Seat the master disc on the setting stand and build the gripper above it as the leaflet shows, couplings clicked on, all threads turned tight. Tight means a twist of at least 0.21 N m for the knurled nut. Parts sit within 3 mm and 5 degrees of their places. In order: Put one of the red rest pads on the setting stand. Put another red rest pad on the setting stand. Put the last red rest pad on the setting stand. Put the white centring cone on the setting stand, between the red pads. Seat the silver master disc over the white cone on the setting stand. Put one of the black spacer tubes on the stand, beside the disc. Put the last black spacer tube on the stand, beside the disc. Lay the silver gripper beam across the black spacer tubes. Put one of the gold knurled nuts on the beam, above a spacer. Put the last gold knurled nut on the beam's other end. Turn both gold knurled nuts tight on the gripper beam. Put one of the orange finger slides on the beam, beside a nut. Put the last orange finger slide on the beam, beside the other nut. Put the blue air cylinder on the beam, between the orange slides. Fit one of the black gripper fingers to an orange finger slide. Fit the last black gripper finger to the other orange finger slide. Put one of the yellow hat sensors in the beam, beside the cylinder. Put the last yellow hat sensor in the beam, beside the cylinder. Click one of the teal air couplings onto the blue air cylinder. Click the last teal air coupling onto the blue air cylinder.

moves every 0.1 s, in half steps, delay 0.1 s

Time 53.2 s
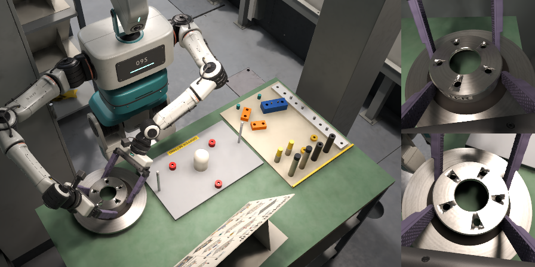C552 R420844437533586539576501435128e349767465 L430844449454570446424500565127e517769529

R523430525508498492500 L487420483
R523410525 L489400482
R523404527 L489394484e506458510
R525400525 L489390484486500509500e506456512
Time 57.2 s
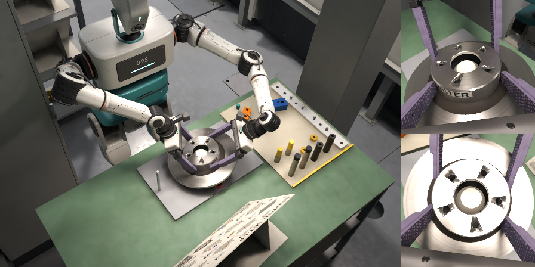C552 R501833483549587504508500400128e407731470 L516830484426567494492499600126e554786563

R528466501498500506500 L474492495495500530500
R530470501498500504500 L476496497495500530500
R530474501498500496500 L476496495495500522500
R528478503 L472494495
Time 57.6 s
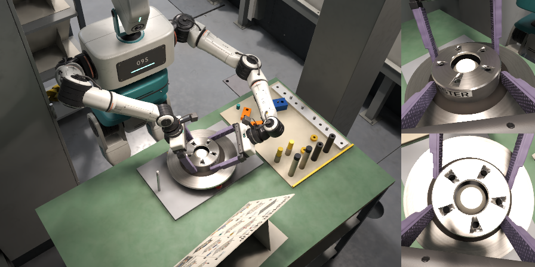C552 R501834483536593504508501400128e411733470 L517833484418557493491499600126e553790562

R528480503 L472494497
R530480503 L474494495
R530482503 L474496497
R530482503 L474496495
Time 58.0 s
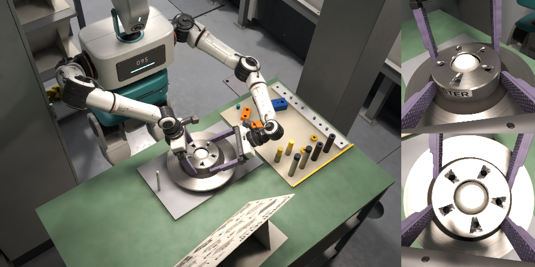C552 R501838483535593504508501400128e413735470 L517837484418556493491499600126e552793562

R528482501 L472496495
R528482501 L472494495
R528482503 L472492495
R528488503 L472496495e496504494
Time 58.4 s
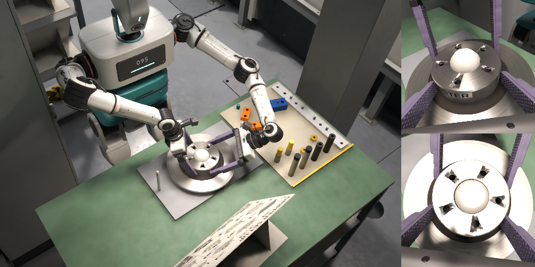C552 R501840483536593504508501400128e414736470 L517840484417556493491499600126e551794561

R528494503 L472502495e498502496
R528496503 L472504495e498508498
hold
hold
